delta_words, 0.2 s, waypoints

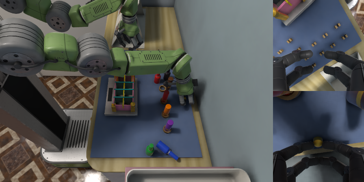R 265 668 404, 40 91 -8, 19 0 98, 14, tips 18 -16 131, 18 15 131, -18 7 129, -18 -5 130. L -22 573 650, 0 100 0, -77 0 64, 21, tips 18 18 130, 18 -19 131, -18 -19 131, -18 19 131. Base. Camera 1570, 2 83 55, 100 -2 0

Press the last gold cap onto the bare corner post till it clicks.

R up 1 close 14t500503498i500495498m500498499r500502499 L right 0 tipaway 0t500500500i500500500m500500500r500500500 B500500500
